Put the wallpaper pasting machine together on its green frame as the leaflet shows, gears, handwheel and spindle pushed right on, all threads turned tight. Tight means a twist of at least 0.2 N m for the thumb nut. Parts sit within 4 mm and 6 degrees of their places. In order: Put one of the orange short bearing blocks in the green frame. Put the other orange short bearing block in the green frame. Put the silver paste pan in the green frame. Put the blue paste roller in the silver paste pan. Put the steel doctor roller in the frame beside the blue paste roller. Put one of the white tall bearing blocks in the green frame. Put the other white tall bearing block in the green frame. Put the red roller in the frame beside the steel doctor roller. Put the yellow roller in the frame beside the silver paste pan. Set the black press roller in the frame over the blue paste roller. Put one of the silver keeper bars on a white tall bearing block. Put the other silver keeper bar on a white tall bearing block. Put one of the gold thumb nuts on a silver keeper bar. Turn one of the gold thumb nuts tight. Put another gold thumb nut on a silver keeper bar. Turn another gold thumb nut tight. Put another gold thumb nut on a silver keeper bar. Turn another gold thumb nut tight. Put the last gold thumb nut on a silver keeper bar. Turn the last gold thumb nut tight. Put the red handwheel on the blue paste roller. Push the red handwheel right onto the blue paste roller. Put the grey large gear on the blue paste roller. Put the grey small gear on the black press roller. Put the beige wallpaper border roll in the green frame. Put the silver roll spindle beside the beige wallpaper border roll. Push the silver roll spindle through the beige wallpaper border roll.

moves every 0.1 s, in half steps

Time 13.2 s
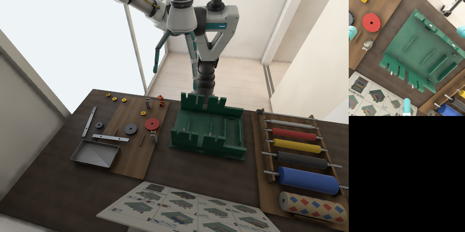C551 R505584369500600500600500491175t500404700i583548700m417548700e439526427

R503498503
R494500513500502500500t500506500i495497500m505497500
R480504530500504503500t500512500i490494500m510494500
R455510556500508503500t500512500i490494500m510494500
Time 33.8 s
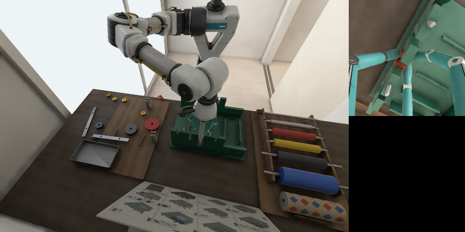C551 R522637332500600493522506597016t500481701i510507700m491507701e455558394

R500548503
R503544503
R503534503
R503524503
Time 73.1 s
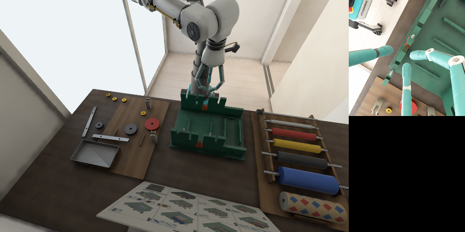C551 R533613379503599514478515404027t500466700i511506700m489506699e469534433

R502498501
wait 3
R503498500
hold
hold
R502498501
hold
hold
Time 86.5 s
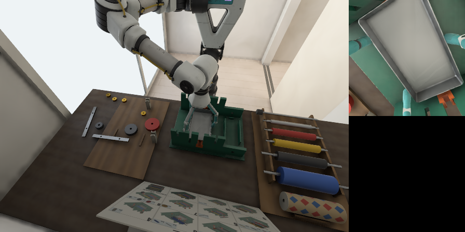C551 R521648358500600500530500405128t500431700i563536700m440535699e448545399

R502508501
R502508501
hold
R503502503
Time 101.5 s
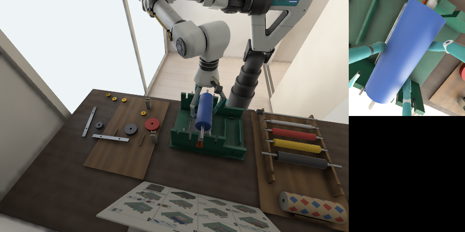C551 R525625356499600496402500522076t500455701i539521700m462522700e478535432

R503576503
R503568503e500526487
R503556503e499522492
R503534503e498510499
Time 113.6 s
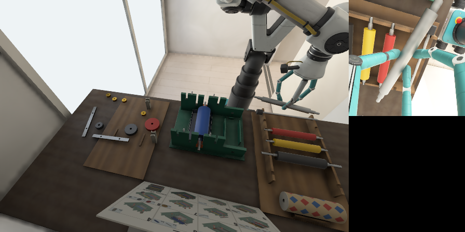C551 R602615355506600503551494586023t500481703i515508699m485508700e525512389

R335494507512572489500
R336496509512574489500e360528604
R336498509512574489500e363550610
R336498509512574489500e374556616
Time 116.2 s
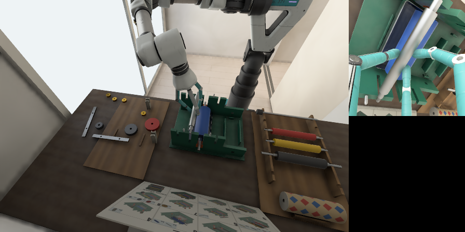C551 R519625358530595496592470476023t500481703i516508699m485508700e473543446

R501500498
R503500497
hold
R503500500
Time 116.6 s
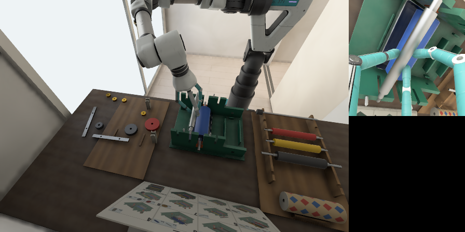C551 R519626357530595496592470476023t500481703i516508699m485508700e473543445

R502502501
R502506501497500500500
R503506503
R503504503494500500500
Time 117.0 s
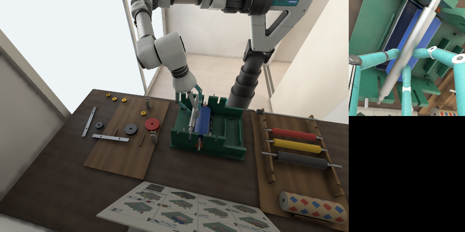C551 R519628357530595495592469477023t500480703i516507699m486508700e473543446

R502502504
R502500504496500502500
hold
hold
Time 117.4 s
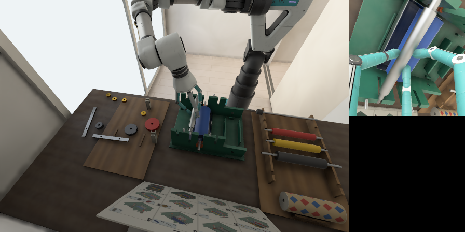C551 R519629357530595493592469477023t500480703i516507699m485508700e473544447

hold
R500504503498500490500
R499514504494500479500
R495524506492500472500
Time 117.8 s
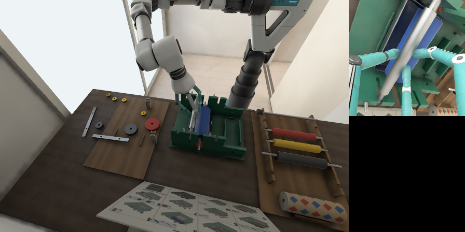C551 R519630357536593492590463478023t500480703i516507699m485508700e472546448

R493528505490500468500
R493530505491500467500
R493530505490500465500
R492532504490500465500
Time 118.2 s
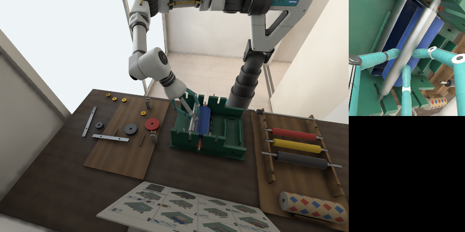C551 R519635357553584488582446480023t500480703i516507699m485507700e471552453

R492530504491500467500
R492530504492500469500
R493528502492502472500
R497524503494502479500
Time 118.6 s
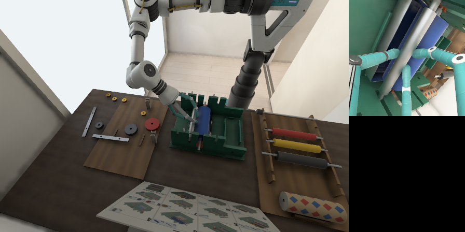C551 R518639357565574485572433483023t500480703i516507699m485507700e471557454

R500518503
R502510504498500496500
Ri499503501m499502500
R503500503i499504501m498503500
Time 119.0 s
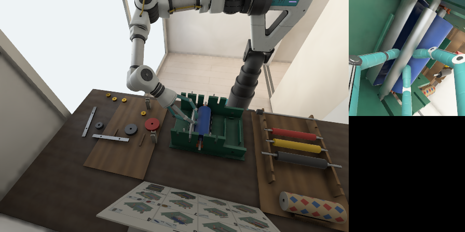C551 R518642358569570483569429484024t500481703i515509699m485509700e471558454

Ri499505501m497504499
Rm497501499
Ri500500501m498498499
Ri500497501m501494500
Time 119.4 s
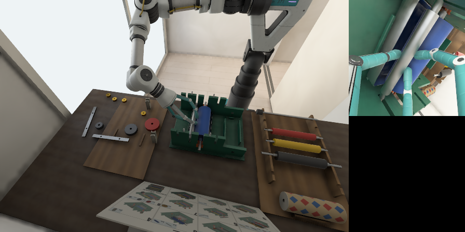C551 R518642358569570483569429484025t500483703i515511700m483512699e471558454

Rt500491499i503502501m495496501
Rt500494497i505504500m494496501
Rt500494497i507507500m493498501
R506500502t500491498i507508500m499502501
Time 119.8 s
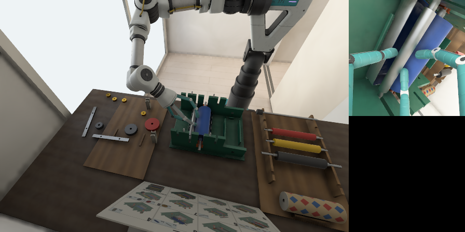C551 R518642357569570483569429484036t500474700i518514699m477508700e471558454

Rt500485501m503504500
R503498503t500483502i503503501m507507499
R503500503t500481503i498497502m509508499
R502504504t500480502i493492501m504502499
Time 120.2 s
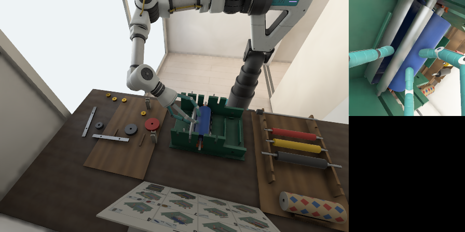C551 R518641357569570483568429484042t500468700i522517700m484515699e471558454

R500508503t500479502i492490501m498497500
Rt500479501i490490499
Rt500480502i493493498m497497501
Ri497500497
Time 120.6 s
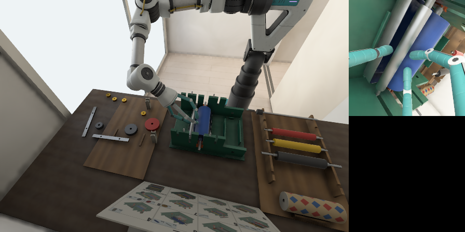C551 R519640357569570483568429484032t500466701i510505699m481511700e471558454

Ri503505499m499499500
Ri506507501
Rt500481502
Ri503503501
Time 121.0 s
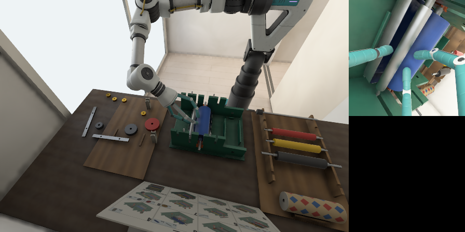C551 R519640357569570483569429484037t500466701i515512699m481511699e471558454

hold
hold
R496494505t500509499i506500500m497502500
R492476506t500510499e499486507
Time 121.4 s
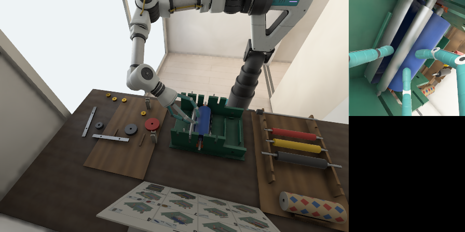C551 R518641357569571483569429483039t500470700i519513700m479512700e471558454

R489448507t500510498e498482514
R489424507t500503499
R491426505t500499500
R493440505
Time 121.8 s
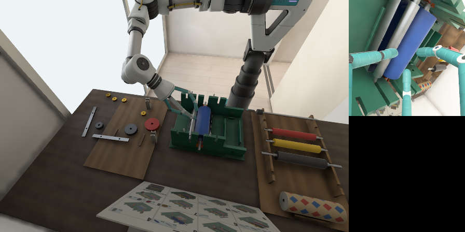C551 R516632358569571483569429484037t500476699i522513700m478513700e471555457

R497462503
Rt500499500
R502492501
hold
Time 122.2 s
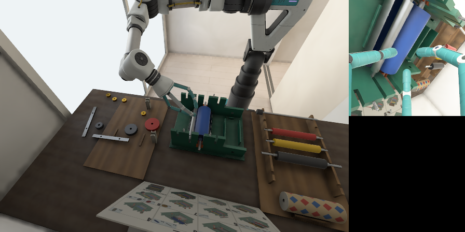C551 R515627358569571483569429484038t500474699i522513700m478513700e471554458

R502496501
hold
R494496508503504503500
R477498518506510508500
R453498534514520517500
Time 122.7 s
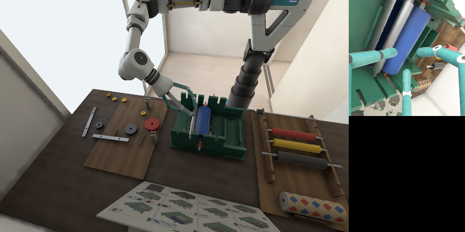C551 R514627359568572483569430481038t500474699i522513700m478513700e471554459

R426498550521530525500
R403498565527540533500
R387498575532546537500
R379500581535550540500
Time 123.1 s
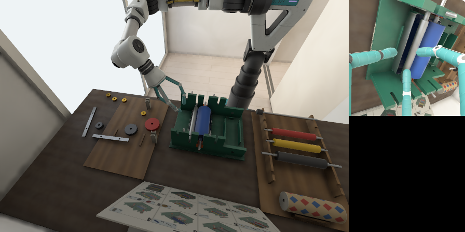C551 R499628368552584481573446459039t500474699i522513700m478513700e471554470

R375502580536552541500
R375502580538552542500
R373502579536552544500
R379504576535550542500
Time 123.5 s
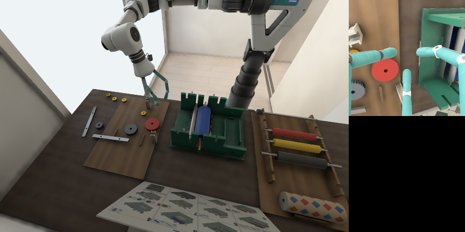C551 R476630381527596488566472430039t500474699i522513700m478513700e472556479

R390506569533546538500
R414514553527536530500
R448528534517522520500
R476530516
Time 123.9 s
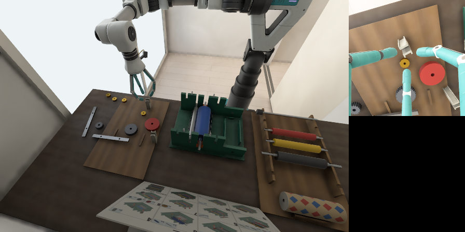C551 R459633391508600499552495415039t500474699i522513700m478513700e472556480

R494522508503504505500
hold
hold
hold
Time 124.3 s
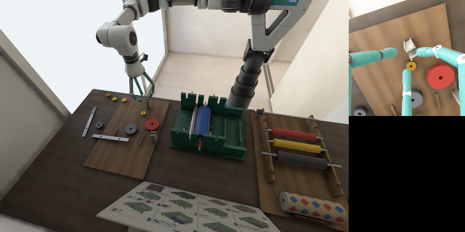C551 R458636392506600500550497414039t500474699i522513700m478513700e472556480

hold
Rt500510501i507504500m510494501
hold
Rt500511500m511494500
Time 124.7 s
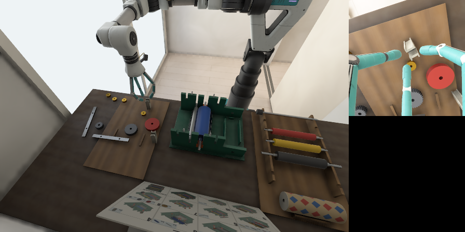C551 R458636392506600500550497414030t500484700i528516700m487508701e472556480

Rt500507499
hold
hold
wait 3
R502514501
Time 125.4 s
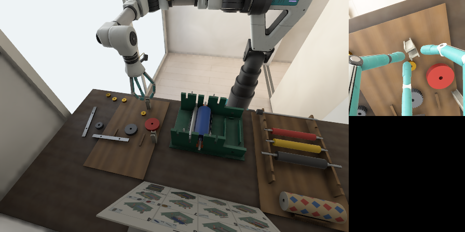C551 R458636392506600500550497414024t500489699i529517700m491506700e472556480

R503534500
R503550503
R503552500
R503550503
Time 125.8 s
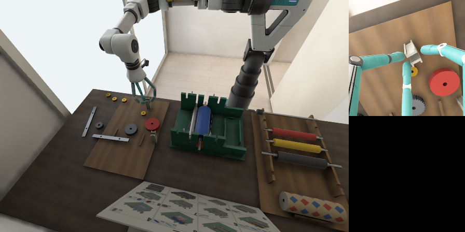C551 R458643392506600500550498414024t500489699i529517700m491506700e472556479

R503544503
R503530503
hold
hold
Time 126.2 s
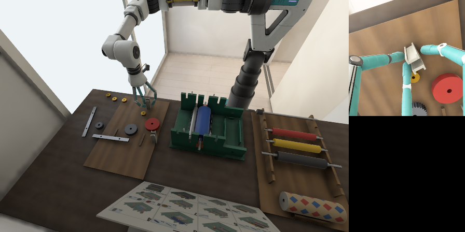C551 R458649392506600500550497414024t500489699i529517700m491506700e471556478

hold
hold
Ri490494501
hold
Ri489494500
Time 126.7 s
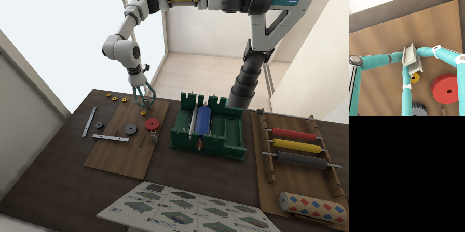C551 R458649392506600500550497414018t500489699i521512701m491505700e471557478

Ri488493499
Ri487493498m500500499
Ri488493498
Rt500501500m502502498
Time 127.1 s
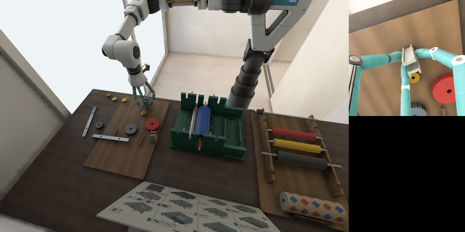C551 R458649392506600500550497414017t500488700i517511702m488504699e471557478

Rt500502500m505504498
Rt500503500m507506499
Rm508507500
hold
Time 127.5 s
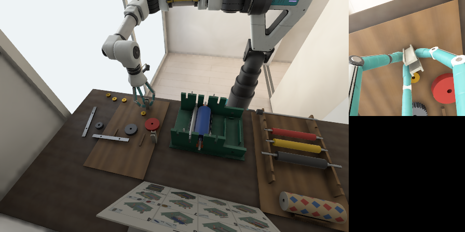C551 R458649392506600500550497414017t500490700i519512703m490507699e471557478

hold
hold
R503478500
R504456501
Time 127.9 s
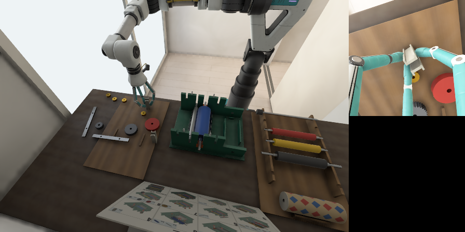C551 R458648392506600500550497414017t500490700i520511703m491508700e471556478

R506432500
R507416501
R514398499
R525384498501496498500
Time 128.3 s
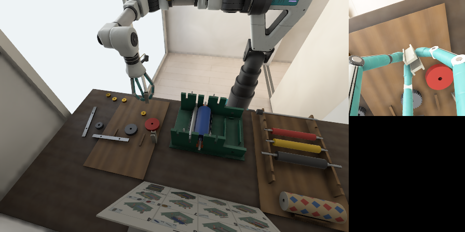C551 R459634392506600500550497414017t500490700i520511703m491508700e472556480

R546384492501486496500
R571396487502472494500
R600422480502452491500
R627446473503436487500
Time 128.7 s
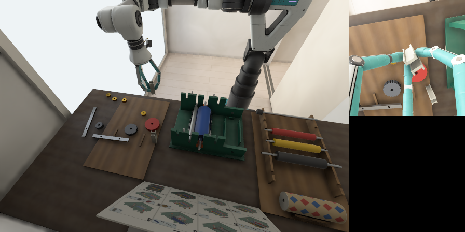C551 R471619389509600502565496424017t500490700i520511703m491508700e471554478

R642466471503424484500
R651476470504418483500
R654480470503416481500
R655480468503416481500
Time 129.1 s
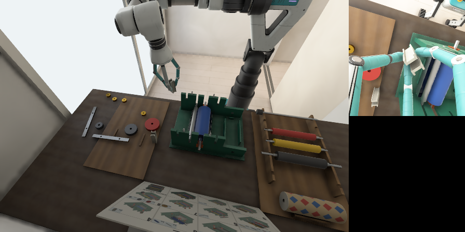C551 R495615385515598509591490460017t500490700i520511703m491508700e471552467

R655480468503416481500
R655480468503416481500
R649480469501420483500
R638484472503426484500
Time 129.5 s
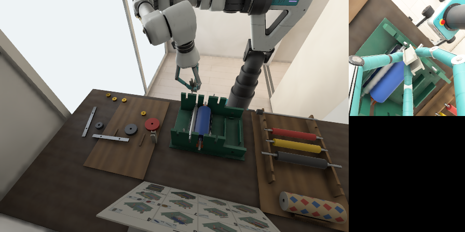C551 R520612380518597519598481504017t500490700i520511703m491508700e472549450

R608500481502444488500
R573516488501462490500
R539532494500480494500e507472480
R517538499
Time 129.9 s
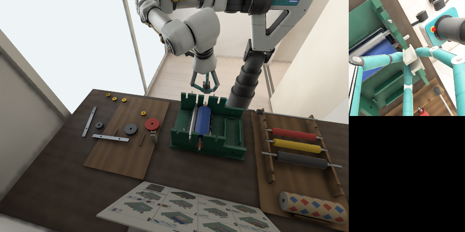C551 R531614378518596523594476525017t500490700i520511703m491508700e475548438

R506528500
R503516503
hold
hold
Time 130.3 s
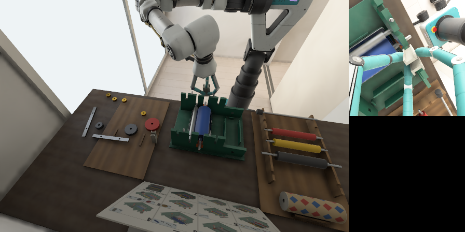C551 R531618378518596523594476526017t500490700i520511703m491508700e475545438

hold
R503498500503506503500
R503498500506508505500
R503498500506508505500
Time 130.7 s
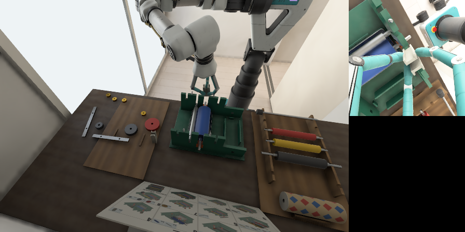C551 R531618377517595525595477523017t500490700i520511703m491508700e475545437

hold
hold
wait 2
R503502500
R502504501
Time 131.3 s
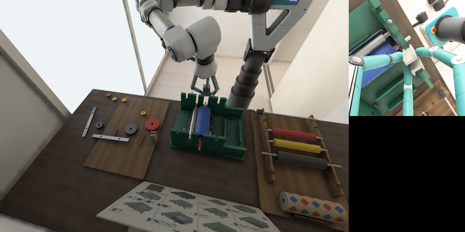C551 R531618377517595525595478521017t500490700i520511703m491508700e475545436

R502506501
R503506503
R503504503
hold
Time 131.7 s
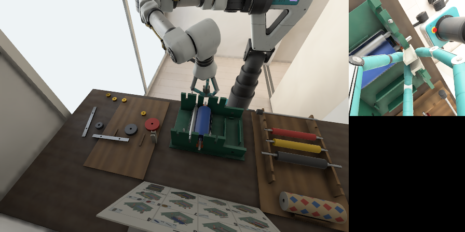C551 R531620377517595525595478521017t500490700i520511703m491508700e475546436

R500500506
hold
R500500506
hold
